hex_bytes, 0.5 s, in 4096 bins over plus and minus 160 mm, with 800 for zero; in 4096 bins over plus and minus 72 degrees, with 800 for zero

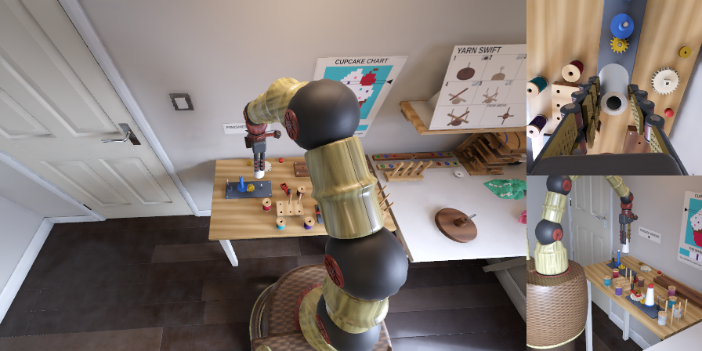R -21 739 577, 1 100 1, -24 0 97, 35. Base. Camera 977, 0 82 57, 100 0 0

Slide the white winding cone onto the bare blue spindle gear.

B868DF847800800800CE0800800800
